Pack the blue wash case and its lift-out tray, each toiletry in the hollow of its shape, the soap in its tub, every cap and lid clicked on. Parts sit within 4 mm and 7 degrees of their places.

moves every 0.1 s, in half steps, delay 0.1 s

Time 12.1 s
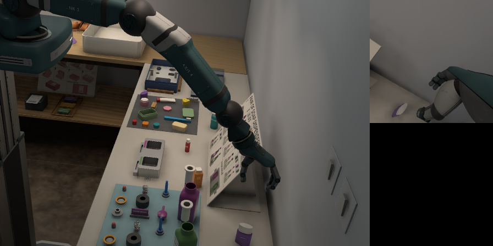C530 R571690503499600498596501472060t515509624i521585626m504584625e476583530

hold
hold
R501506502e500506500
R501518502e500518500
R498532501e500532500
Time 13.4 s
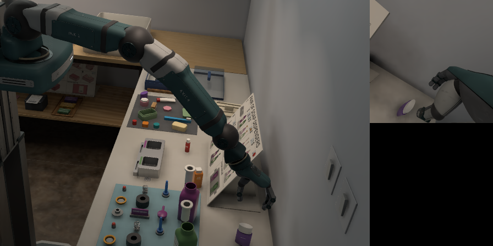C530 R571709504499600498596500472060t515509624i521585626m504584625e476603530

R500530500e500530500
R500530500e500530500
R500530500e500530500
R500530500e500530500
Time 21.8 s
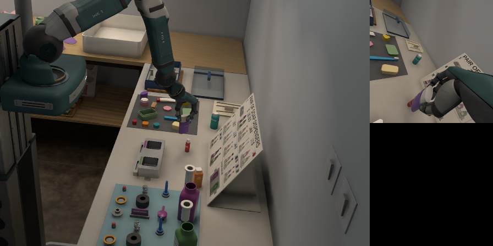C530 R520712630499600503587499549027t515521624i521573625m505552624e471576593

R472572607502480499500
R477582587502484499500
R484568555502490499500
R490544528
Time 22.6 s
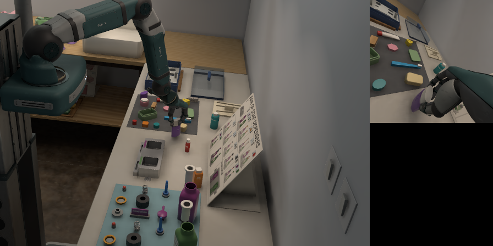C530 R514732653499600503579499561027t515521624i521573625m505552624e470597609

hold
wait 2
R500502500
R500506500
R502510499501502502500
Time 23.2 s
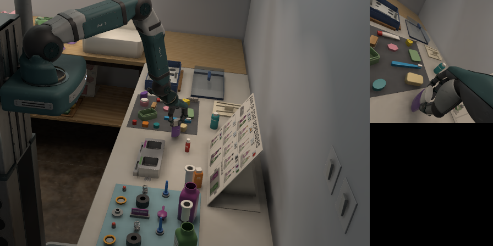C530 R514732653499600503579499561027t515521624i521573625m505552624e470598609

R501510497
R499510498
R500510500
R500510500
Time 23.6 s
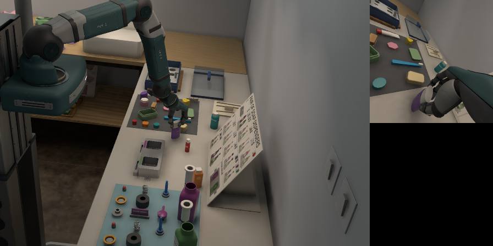C530 R514734653498600504580500560027t515521624i521573625m505552624e470600610

R500506500
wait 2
R500500500
R500498500t501510498i500492499m500499500
Rt500503500i500497500m500499500
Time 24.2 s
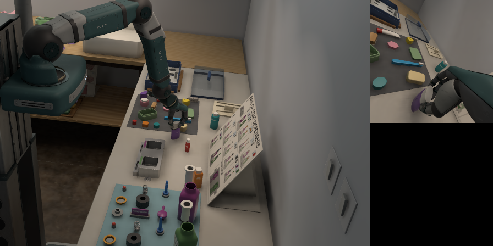C530 R514735653498600504580499560027t515521624i521573625m505552624e470601610

Rt500499500i500501500m500501500
Rt500497500i500503500m500503500
Rt500495500i500505500m500506500
Rt500486499i499515499m500526500
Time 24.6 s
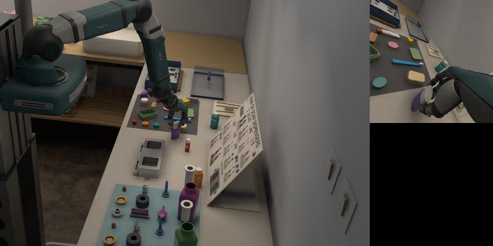C530 R514735653498600504580499560032t515518625i522576626m505554624e470601610

Rt500491500i500510500m500523501
Rt500497500i500503500m500518501
Ri500496500m500510500
hold
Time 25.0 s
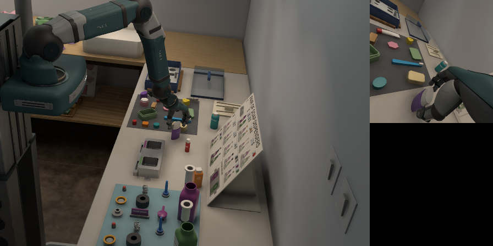C530 R514735653498600504580499560057t515509624i521585626m505578625e470601610

hold
hold
hold
R499484498
R499466498
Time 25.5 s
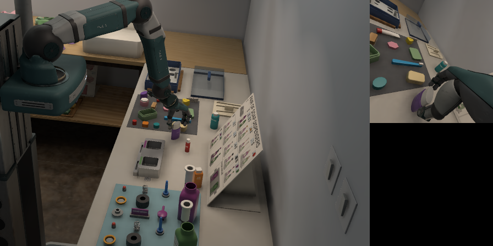C530 R514735653498600504580499560057t515511625i521582625m505583625e470601610

R500446500
R500436500
R500450500
R500474500500500500500
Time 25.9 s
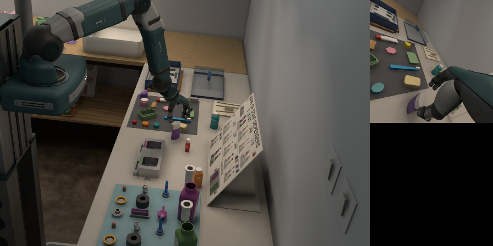C530 R514725653498600504580499560056t515511625i521582625m505583625e468591608

hold
hold
hold
hold
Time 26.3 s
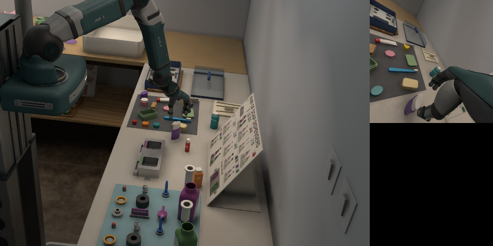C530 R514721653498600504580499560056t515511625i521582625m505583625e468589607

Ri500501500m500499500
Rt500495501i499507501m500489497
Rt500486501i496515501m500474482
Rt500480499i495519499m501466464
Rt500482497i495515497m501474460
Rm501487471
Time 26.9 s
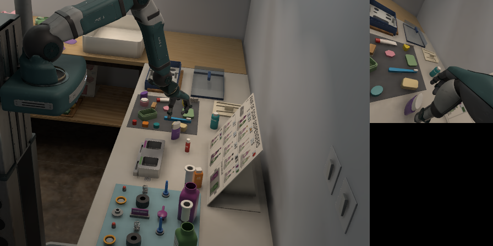C530 R514721653498600504580499560064t515498626i518597626m505556607e468589608

Ri499503499m501496487
Rm501498493
Rm500500495
R499500498t500508502i500495501
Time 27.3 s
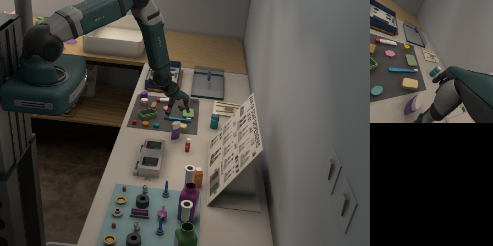C530 R514721653498600504580499560071t515488623i515604624m506543578e468589608

R503500489499500498500t500518502i500488502
R506500473496498495500i500487501
R515500439493496492500t500512500i500488500
R522498407490496486500t500510500i500490500
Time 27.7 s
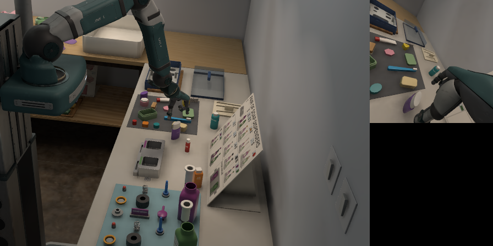C530 R515722650500600503579499561052t515502625i515594626m506544574e468588606

R527498385486494483500t500511500i500489500
R531500375484494482500t500505500i500490500
R532502373482496483500t500503500i500496500
R533502370482498483500t500502500i500497500
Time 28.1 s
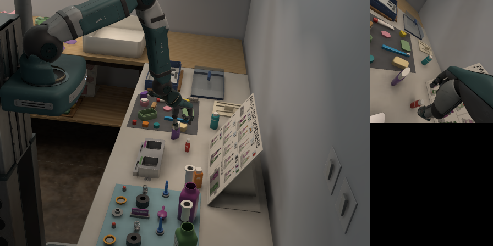C530 R521721628511599494577495564034t515513625i515580626m506544574e474585597

R533502370480498483500
R533502370478498484500t500500499i500497500
R533502370477498486500t500505499i500493499m500500499
R532502373477500486500t500501500i499500500m501500500
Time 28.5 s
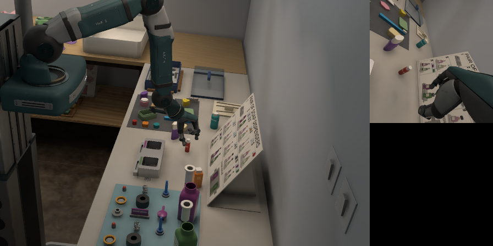C530 R528722600524595480575495566031t515515625i515578626m506544574e480585583

R528512387479500488500
R524522407482500491500i500503500m500500501
R515526439488500495500
R507526469
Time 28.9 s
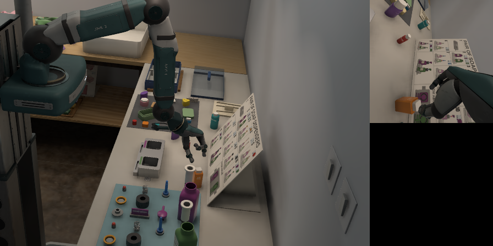C530 R534724577532589466574499567030t515516624i515577626m507544574e485589570

R504516486497500499500i500501500
hold
hold
hold
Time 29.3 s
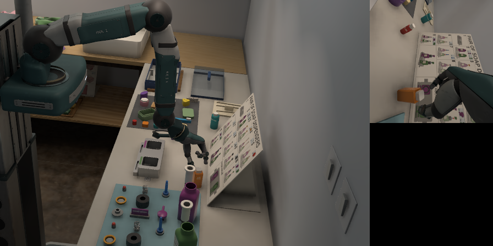C530 R535727573533587464575500567030t515516625i515578625m506544574e487592568

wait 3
R500500500505504503500t500503500i500498500
R502498499510512505500t501507499i501494499m500500498
R504498499520524511500t500503500i500498500m500500499
R503498497530536516500t500507499i500493499m500500498
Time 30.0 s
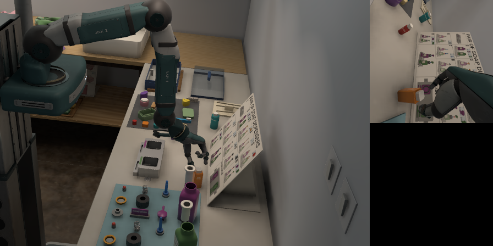C530 R535727573530589465577499564027t515518624i515576625m506544574e487592568

R505498496535544518500t500498500i500501500m500500501
R505496494535546518500t500498500i500501500
R503496495530542516500
R503498497523532512500
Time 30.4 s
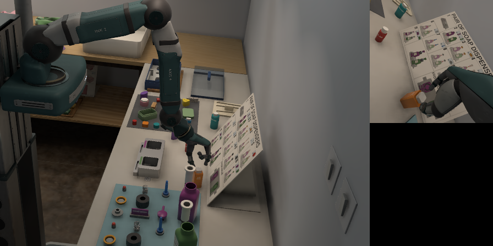C530 R535727573510598482593498537024t515520624i516574625m506544574e486589566

R501500497513520507500
R501500497505508503500
R500500500
R500500500500500500500
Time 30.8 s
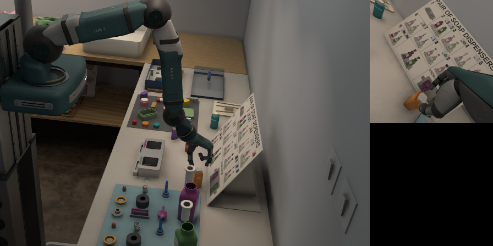C530 R535727573502600492598500521025t515519624i516575625m506544574e486589565

hold
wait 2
R497508499500502500500
R497520499503502501500
R499536498
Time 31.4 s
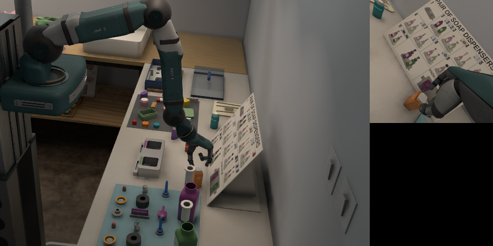C530 R535728573502600493598500521025t515519624i516575625m506544574e486589564

R502544499t500505500i499497500
R500540500
R500528500i500496500
R500514500t500504500i500496500
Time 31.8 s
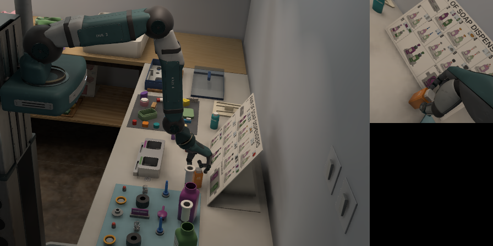C530 R535736573501600493598501520021t515522624i515573625m506544574e489597565

R500504500i500496500
R500500500500500500500t500503500i500496500
Rt500499500i500501500
R499500498t500503499i500497499m500500499
Rt501507498i501493498m500500497
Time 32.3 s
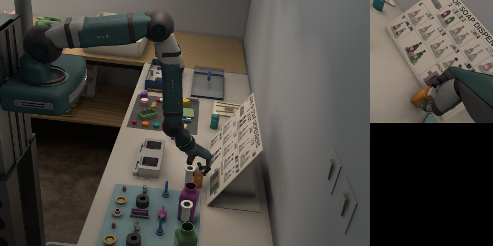C530 R535738573501600493598500520018t515525624i515570625m506544574e489599565

Rt501508498i501492498
Rm500500497
Rt500507499i501493499m500500497
R499502503496494499500m500500497
R499502503491484497500m500500497
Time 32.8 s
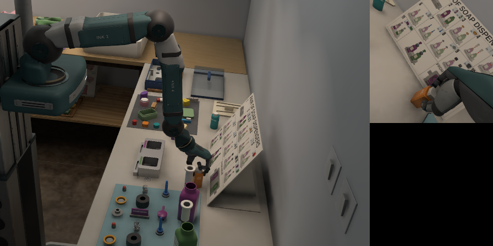C530 R535738572501600493598500520015t515526624i515569625m506544570e489599565

R497502503479468492500i501492499m500500497
R495504506469454487500
R495504506463448482500m500500497
R494504506462448478500
